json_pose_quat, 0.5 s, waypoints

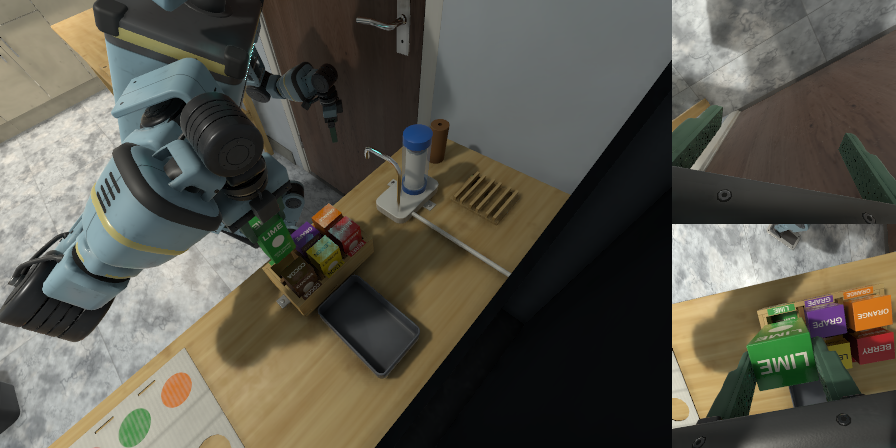R 237 -439 987, -12 12 -99, 74 67 0, 50. L 319 252 631, 0 0 -100, 0 100 0, 110. Base. Camera 412 -752 1399, -11 58 -81, 99 -3 -15
{"right": {"position": [0.237, -0.439, 0.987], "rotation": [0.078, -0.402, -0.912, -0.032], "gripper": 0.050}, "left": {"position": [0.319, 0.252, 0.631], "rotation": [0.001, 0.001, -1.000, 0.000], "gripper": 0.110}, "base": [0.000, 0.000, 0.000]}

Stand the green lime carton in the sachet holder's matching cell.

{"right": {"position": [0.234, -0.441, 0.929], "rotation": [0.080, -0.409, -0.908, -0.035], "gripper": 0.048}}
